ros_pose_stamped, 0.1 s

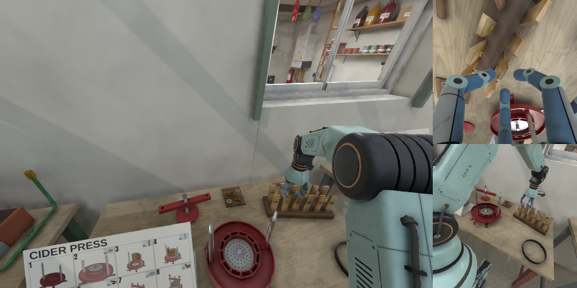R 475 -222 158, 1 -1 -100, -98 21 -1, 32, tips 0 -24 147, 21 12 147, -21 12 146. Base. Camera 65 193 693, 85 -16 -50, -18 -98 0
pose: {position: {x: 0.4755, y: -0.2220, z: 0.1584}, orientation: {x: 0.627, y: -0.779, z: 0.005, w: 0.000}}
gripper: {position: 0.0324}
thumb: {thumb_x: 0.0000, thumb_y: -0.0245, thumb_z: 0.1465}
index: {index_x: 0.0209, index_y: 0.0123, index_z: 0.1466}
middle: {middle_x: -0.0206, middle_y: 0.0120, middle_z: 0.1463}
base: {forward: 0.0000, left: 0.0000, turn_left: 0.000}

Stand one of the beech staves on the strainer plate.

pose: {position: {x: 0.4764, y: -0.2227, z: 0.1479}, orientation: {x: 0.627, y: -0.779, z: 0.005, w: 0.000}}
gripper: {position: 0.0329}
thumb: {thumb_x: 0.0000, thumb_y: -0.0242, thumb_z: 0.1464}
index: {index_x: 0.0213, index_y: 0.0122, index_z: 0.1467}
middle: {middle_x: -0.0209, middle_y: 0.0122, middle_z: 0.1464}
base: {forward: -0.0001, left: 0.0002, turn_left: 0.000}
